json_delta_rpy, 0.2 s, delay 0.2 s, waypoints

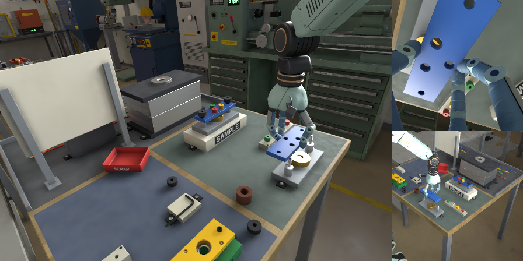R 372 -145 954, 1 1 -100, 99 14 1, 30, tips 0 -56 146, 5 4 146, -5 4 146. Base. Camera 69 341 1303, 71 -49 -51, -60 -80 -8

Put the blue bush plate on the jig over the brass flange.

{"arm": {"position": {"x": -13.6, "y": -34.8, "z": -6.0}, "rotation": {"roll": -0.4, "pitch": 0.6, "yaw": -0.1}, "grip": 0.29, "thumb": {"thumb_x": 0.0, "thumb_y": 37.9, "thumb_z": -7.9}, "index": {"index_x": -33.6, "index_y": -20.4, "index_z": -34.4}, "middle": {"middle_x": 34.1, "middle_y": -21.0, "middle_z": -35.6}}, "base": {"forward": 0.2, "left": 0.5, "turn_left": 0.0}}
